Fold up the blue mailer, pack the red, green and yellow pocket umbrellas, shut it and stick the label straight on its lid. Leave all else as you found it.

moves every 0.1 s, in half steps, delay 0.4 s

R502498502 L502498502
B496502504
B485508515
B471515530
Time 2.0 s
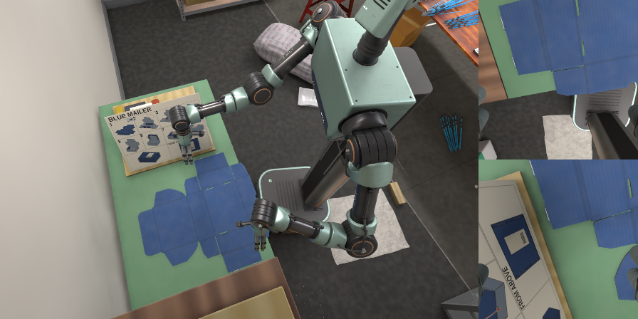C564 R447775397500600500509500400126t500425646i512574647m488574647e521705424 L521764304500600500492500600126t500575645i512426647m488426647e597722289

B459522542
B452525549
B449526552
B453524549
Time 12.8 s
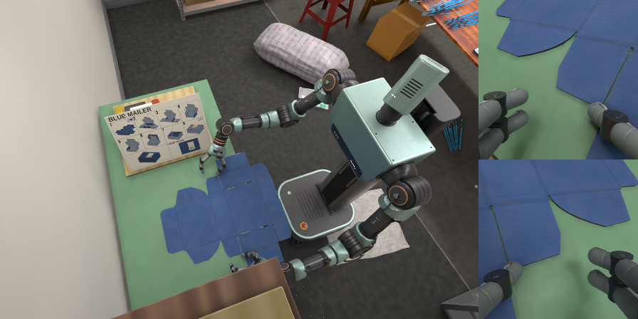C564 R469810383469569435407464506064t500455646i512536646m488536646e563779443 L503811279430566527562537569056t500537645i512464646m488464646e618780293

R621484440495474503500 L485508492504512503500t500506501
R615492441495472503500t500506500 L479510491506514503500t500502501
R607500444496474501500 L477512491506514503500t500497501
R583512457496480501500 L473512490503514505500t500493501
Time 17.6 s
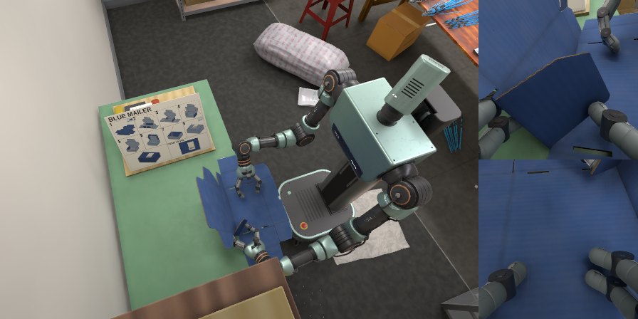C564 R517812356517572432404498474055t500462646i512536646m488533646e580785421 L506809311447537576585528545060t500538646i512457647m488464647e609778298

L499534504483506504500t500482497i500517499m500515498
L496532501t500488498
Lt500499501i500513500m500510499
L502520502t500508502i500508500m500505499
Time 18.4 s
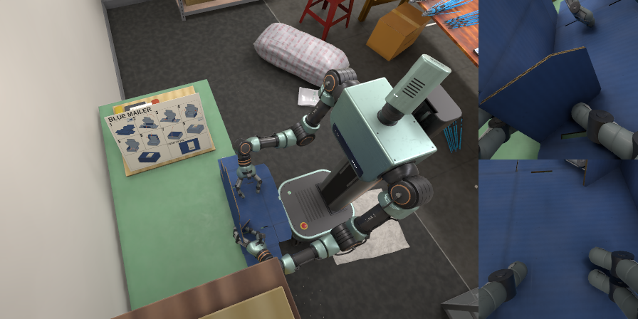C564 R517812356517572433404498474057t500462646i512536646m488536646e580785421 L509812312450544575583550526043t500521642i512456646m488466646e610780299

R500514500 L504528503t500516503i500502500
R508502503505500493500 L504530503i500502500
R521484507502496500500m500517501 L504532501t500517504
R542470514496492514500 L504532501
R575470526487482535500m500491499
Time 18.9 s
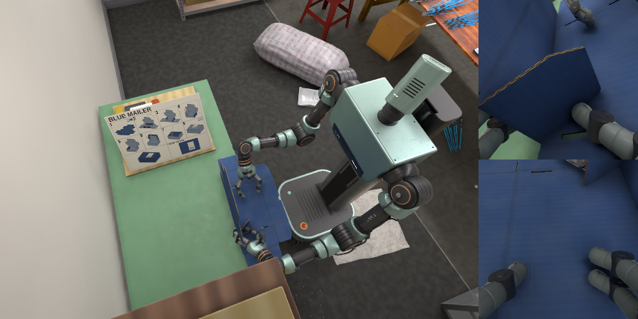C564 R517812356517572433404498474057t500462646i512536646m488536646e580785421 L509812312450544574583550526044t500521642i512455646m488465646e610780299

R598482534480474554500m500485499 Lm500500501
R601494532475472567500m500485499
R591502529474472575500m500491499
R576510521474476575500 Lm500500499
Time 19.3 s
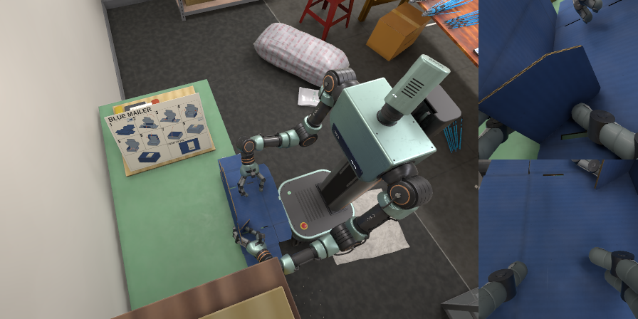C564 R523809358516573433404495471066t500462646i512536646m488553648e586786421 L509813313451544575583549526045t500521641i512454646m488464646e610780299

R565516515474478575500 Li500503500m500500499
R544522506476480571500
R526526502477482567500
R511526495480484558500
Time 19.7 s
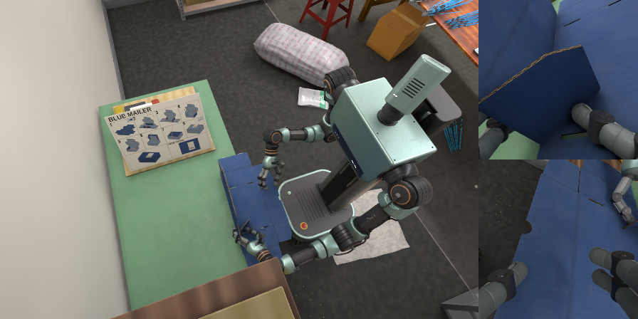C564 R543806364497564423426447459058t500462646i512536646m488539647e619786429 L509813313451544575583549526045t500521641i512453646m488464647e610779299

R499524494486488542500
R495518493492494525500
hold
R496502497500498502500
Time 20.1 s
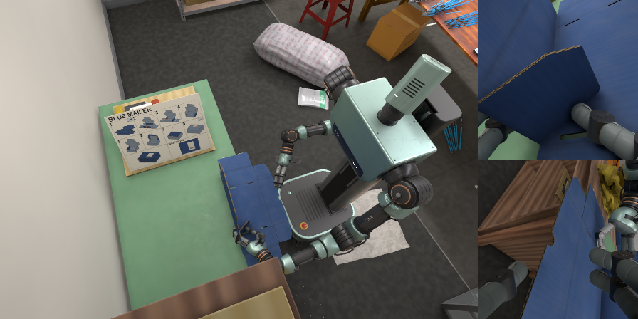C564 R554810366480543412471411464057t500462646i512536646m488537647e641778439 L509813313451544575583549526045t500521641i512453646m488463646e610779299

hold
hold
hold
hold
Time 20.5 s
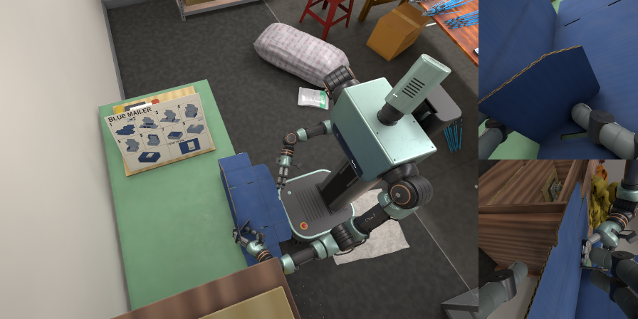C564 R554813365477532408493405469057t500462646i512536646m488537647e641777441 L509813313451544575583549526045t500521641i512453646m488463646e610779299

R494502499
R492504497
hold
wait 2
R486500496
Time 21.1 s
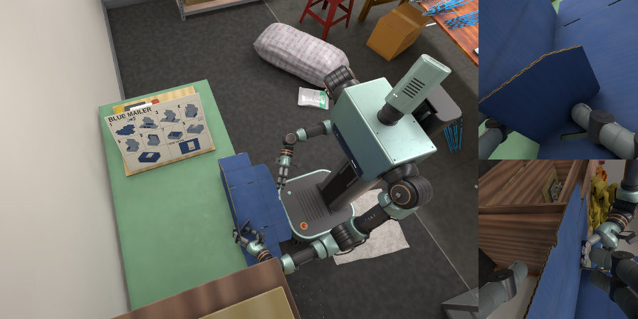C564 R553813365477532408493405469057t500462646i512536646m488537647e640778441 L509813313451544575583549526045t500521641i512453646m488463646e610779299

R475500492
R465494489502498500500 L504530501
R463482487506496499500
R468462485513492496500
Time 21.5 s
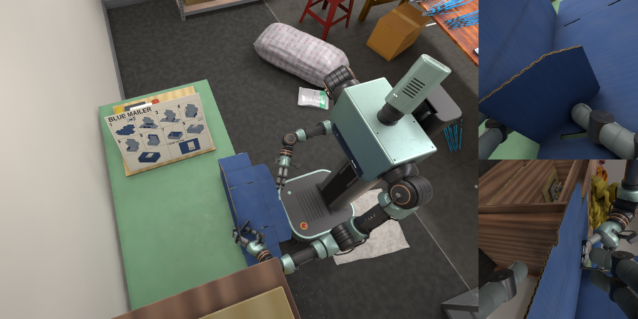C564 R553813364477532408493405469057t500462646i512536646m488537647e640778441 L509813313451544575583549526045t500521641i512453646m488463646e610779299

R472446484519488495500
R462438483519488491500 L504528501
R446432478518488488500
R433448475510490485500t500505500
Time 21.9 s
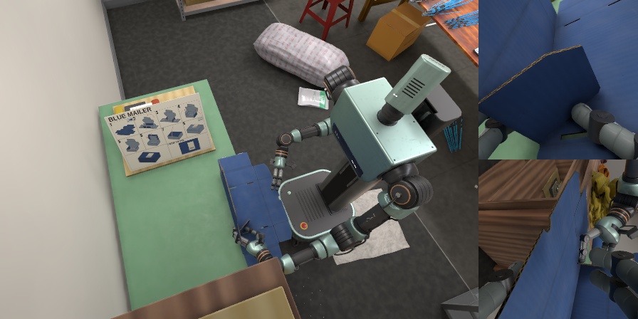C564 R546811362480535409493406466058t500462646i512536646m488537647e634781439 L509813313451544575583549526045t500521641i512453646m488463646e610779299

R421466473505492480500t500507500
R417490472505494476500t500508499
R419508473506494473500t500508499
R430518478508496471500t500508499
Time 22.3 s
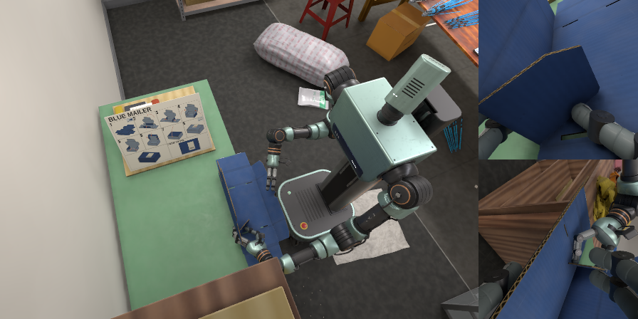C564 R538798359491548413489412453063t500457646i512536646m488537647e621786432 L509813313450544575583549526045t500521641i512453646m488463646e610779299

R450522485508498475500
R467518489504500484500t500505500
R483510494501502494500
R500500498497500506500t500502500
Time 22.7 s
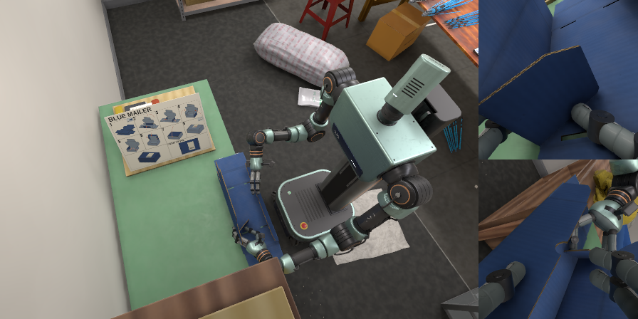C564 R523797354505552415475418448058t500462645i512536646m488537647e595788429 L508813313450544575583549526045t500521641i512453646m488463646e610779299

R516490500496500516500t500501500
R533478507493500523500
R546468514490502527500t500499501
R547462525491506523500t500498501
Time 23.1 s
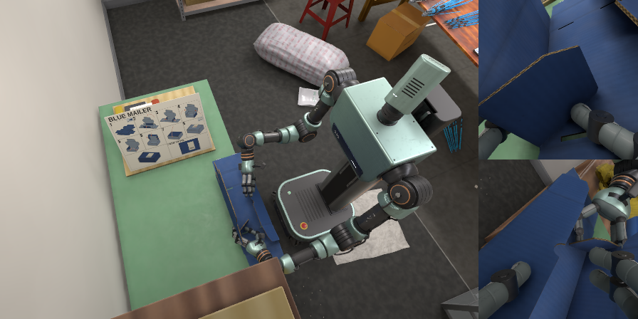C564 R518800353510554417466423446054t500466645i512536646m488537647e584786427 L508813313450544575583549526045t500520641i512452646m488463646e610779299

R538464533494512515500
R511474540499522492500t500498500
R486486544502532468500
R463496547505538450500
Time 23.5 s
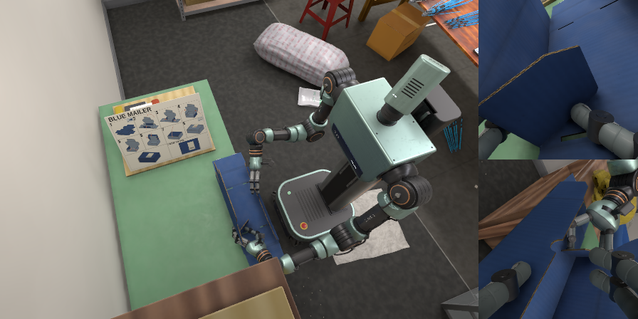C564 R525794356501551414479416450055t500465645i512536646m488537647e594788429 L508813313450544575583549526045t500520641i512452646m488463646e610779299

R453504548506544440500t500499500
R449506547507546436500
R449506547507546434500t500499500
R449504546507544436500
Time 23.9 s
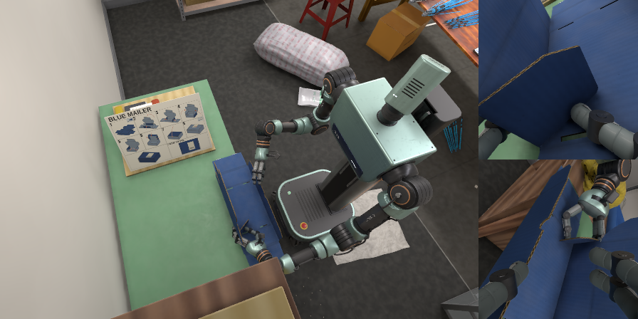C564 R526789365490552415461420455057t500463646i512536646m488537647e601788439 L508813313450544575583549526045t500520641i512452646m488463646e610779299

R454504542506542440500
R463502533507534452500
R477502523504522468500
R488502511502512486500
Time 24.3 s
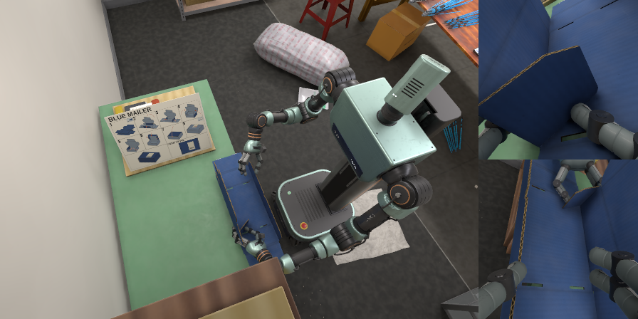C564 R515790375490561421417451473058t500462646i512536646m488537647e589785452 L508813313450544575583549526045t500520641i512452646m488463646e610779299

R496500501501504496500
R500500498
hold
hold
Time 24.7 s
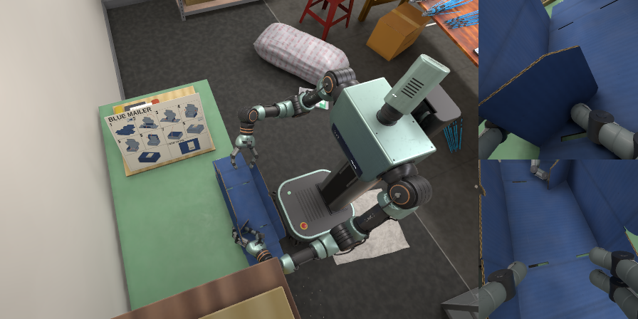C564 R509791382493566425402480492058t500462646i512536646m488537647e579782459 L508813313450544575583549526045t500520641i512452646m488463646e610779299

hold
hold
R502500498
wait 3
R484500496
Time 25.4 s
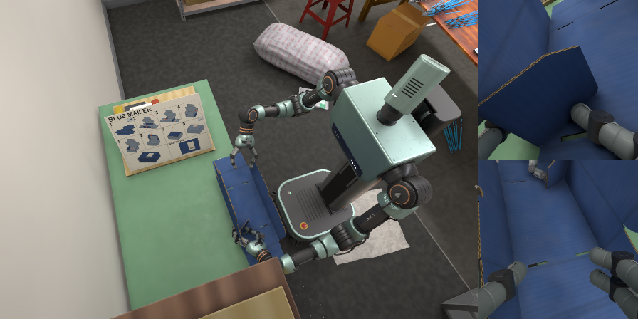C564 R509791382492566425402480493058t500462646i512536646m488537647e579782459 L508813313450544575583549526045t500520641i512452646m488463646e610779299

R465504493502498502500
R437508487503496505500
R417512485505496505500
R405516483503496505500
R407526485
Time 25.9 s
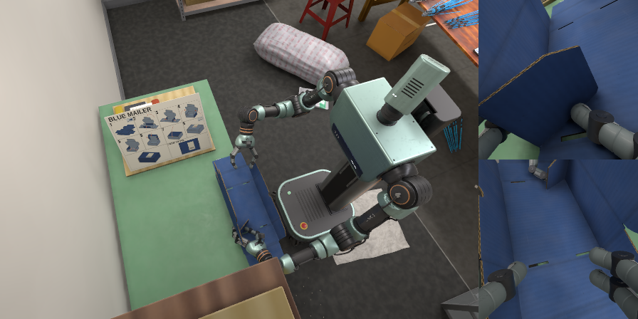C564 R508791382492566425402480493058t500462646i512536646m488537647e578782458 L508813313450544575583549526045t500520641i512452646m488463646e610779299

R425542486502500502500
R451556487
R481566489
R509564493500500500500
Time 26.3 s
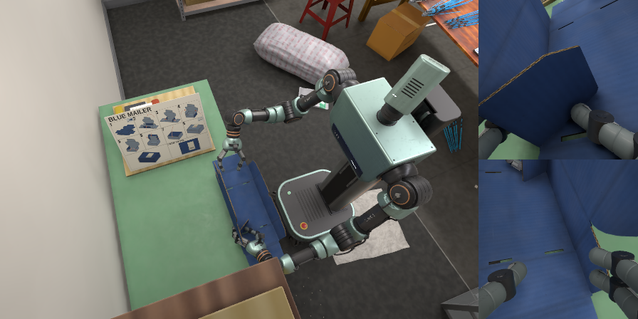C564 R492794379493567426403478489058t500462646i512536646m488537647e566780448 L508813313450544575583549526045t500520641i512452646m488463646e610779299

R536544499499498496500
R556524502495494493500
R569508499493492491500
R572502492493490489500
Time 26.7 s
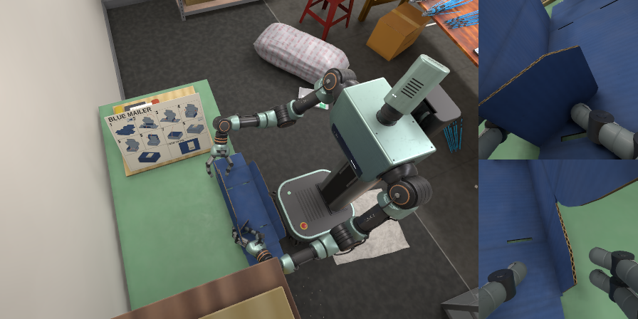C564 R480805377493568427403477488058t500462646i512536646m488537647e560777441 L508813313450544575583549526045t500520641i512452646m488463646e610780299

R568498475492488487500i500498501
R558498460490488484500i500497501
R542498443490486483500i500495501
R525500433492486485500i500495500
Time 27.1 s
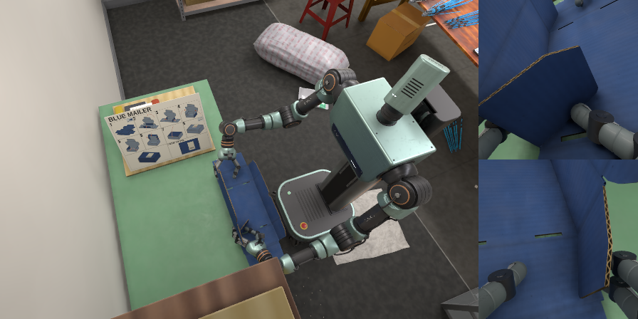C564 R491811376499565424403481485059t500462646i512538646m488537647e568781443 L508813313450544575583549526045t500520641i512452646m488463646e610780299

R508500428493490489500
R499500433
R494500455498498498500
R495500479
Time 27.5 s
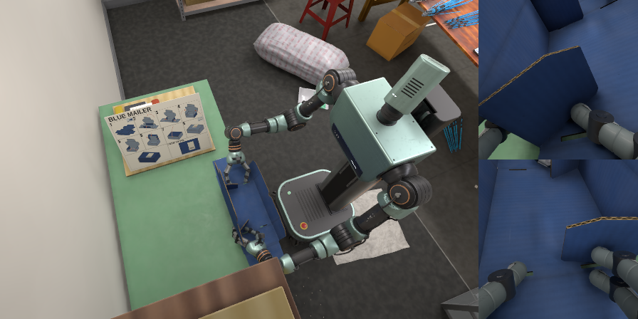C564 R504811369512560421403490478059t500462646i512538647m488537647e572783439 L508813313450544575583549526045t500520641i512452646m488463646e610779299

R496500514
R494498542i500501500
R492498576i500502500
R491496598i500503499
